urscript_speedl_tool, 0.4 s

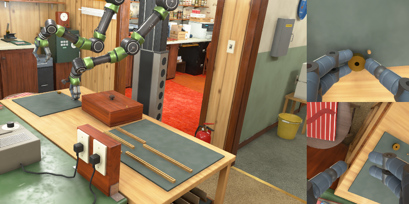R -713 457 1951, 0 100 0, 99 0 -14, 31, tips 0 -25 145, 12 23 146, -12 23 146. L -456 648 1786, 0 100 0, -63 0 78, 16, tips 0 18 145, 12 -16 146, -12 -15 147. Base. Camera 675, 3 34 94, 100 -9 0

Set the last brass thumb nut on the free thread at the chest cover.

speedl(in_tool([-0.042, 0.115, 0.095, 0.01, 0.00, -0.60]), a=5) # right
rq_move(190) # right
set_thumb([0.000, 0.000, 0.000]) # right
set_index([0.000, 0.000, 0.000]) # right
set_middle([0.000, 0.000, 0.000]) # right
speedl(in_tool([-0.001, -0.003, -0.172, 0.00, 0.00, 0.00]), a=5) # left
rq_move(252) # left
set_thumb([0.000, 0.000, 0.000]) # left
set_index([0.000, 0.005, -0.001]) # left
set_middle([0.000, 0.000, 0.000]) # left
set_base([0.000, 0.000, 0.000])
